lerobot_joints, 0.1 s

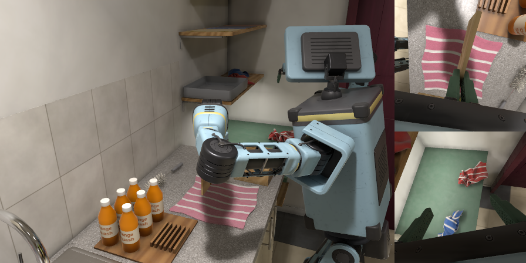R joints 18 121 11 109 87 -85 77, 407 -550 1284, 35 -50 -79, -82 -58 0, 110. L joints 122 64 -91 122 -75 98 -18, 371 291 1130, 0 0 -100, 98 21 0, 5. Torso joints 492. Base. Camera -213 1161 1659, 56 -75 -36, -81 -59 -2
{"right_j1.pos": 18.3, "right_j2.pos": 120.7, "right_j3.pos": 11.1, "right_j4.pos": 108.6, "right_j5.pos": 87.4, "right_j6.pos": -84.9, "right_j7.pos": 76.6, "right_grip.pos": 100, "left_j1.pos": 121.6, "left_j2.pos": 63.6, "left_j3.pos": -91.4, "left_j4.pos": 122.0, "left_j5.pos": -75.4, "left_j6.pos": 98.3, "left_j7.pos": -18.5, "left_grip.pos": 5, "t1.pos": 492.2, "forward.pos": 0.0, "left.pos": 0.0, "turn_left.pos": 0.0}

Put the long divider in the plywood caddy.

{"right_j1.pos": 18.3, "right_j2.pos": 120.6, "right_j3.pos": 11.0, "right_j4.pos": 108.6, "right_j5.pos": 87.4, "right_j6.pos": -84.9, "right_j7.pos": 76.6, "right_grip.pos": 100, "left_j1.pos": 122.2, "left_j2.pos": 56.5, "left_j3.pos": -91.8, "left_j4.pos": 123.6, "left_j5.pos": -73.7, "left_j6.pos": 95.6, "left_j7.pos": -10.2, "left_grip.pos": 0, "t1.pos": 492.3, "forward.pos": -0.1, "left.pos": 0.0, "turn_left.pos": 0.0}
